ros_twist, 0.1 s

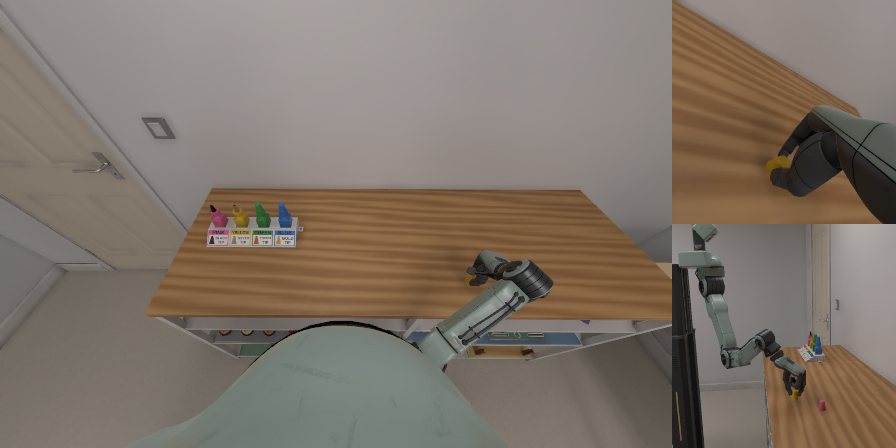R 495 -439 49, 0 0 -100, 94 -35 0, 8, tips 20 35 148, 21 72 150, 8 52 80, -13 49 72. Base. Head 5 50. Camera 106 5 758, 64 5 -77, 8 -100 0

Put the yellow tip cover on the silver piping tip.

twist: {linear: {x: 0.022, y: 0.115, z: 0.057}, angular: {x: -0.01, y: -0.01, z: 0.11}}
gripper: {position: 0.000}
thumb: {thumb_x: 0.000, thumb_y: 0.000, thumb_z: 0.000}
index: {index_x: 0.000, index_y: 0.000, index_z: 0.000}
middle: {middle_x: 0.000, middle_y: 0.006, middle_z: -0.015}
ring: {ring_x: 0.000, ring_y: 0.004, ring_z: -0.015}
cmd_vel: {linear: {x: 0.000, y: 0.000}, angular: {z: 0.00}}
head: {pan: 0.00, tilt: 0.00}
